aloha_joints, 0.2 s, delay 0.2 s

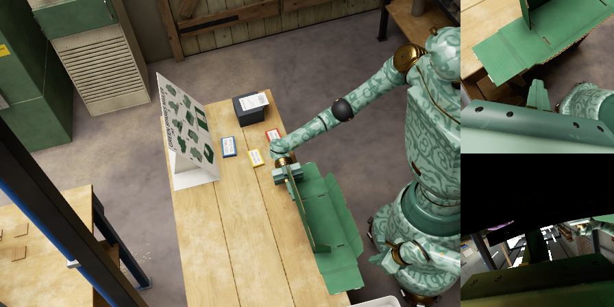R joints 49 15 -27 49 136 -89 115, 588 -74 849, 8 98 -17, -99 9 7, 3. L joints 35 70 -53 124 71 -53 10, 438 242 831, 41 -41 -81, -80 -59 -11, 0. Torso joints 289. Base. Camera 882 823 2316, -7 -63 -78, -95 29 -15
[0.616, 1.221, -0.917, 2.169, 1.234, -0.918, 0.171, 0.00, 0.847, 0.262, -0.465, 0.856, 2.372, -1.561, 2.005, 0.02, 0.289, 0.000, 0.000, 0.000]

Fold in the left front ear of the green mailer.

[0.679, 1.114, -0.969, 2.181, 1.145, -0.976, -0.072, 0.14, 0.845, 0.259, -0.465, 0.851, 2.367, -1.559, 1.996, 0.00, 0.289, 0.000, 0.000, 0.000]
